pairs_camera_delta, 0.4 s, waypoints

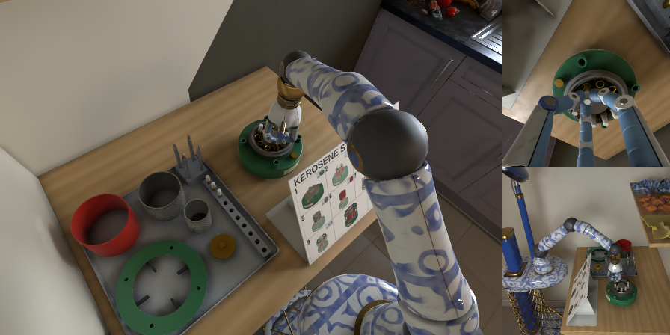R 83 -88 830, -8 54 84, -74 -59 31, 7, tips 0 -10 146, 12 6 146, -9 5 146. Base. Camera 1636, 5 -54 -84

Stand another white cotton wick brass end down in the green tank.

position x=-1 y=+6 z=+9 rotation rx=+0.1 ry=+0.0 rz=+0.0 grip=-7 thumb thumb_x=+0 thumb_y=+6 thumb_z=-3 index index_x=-9 index_y=-5 index_z=-5 middle middle_x=+8 middle_y=-4 middle_z=-4 | base forward=+0 left=+0 turn_left=+0.0
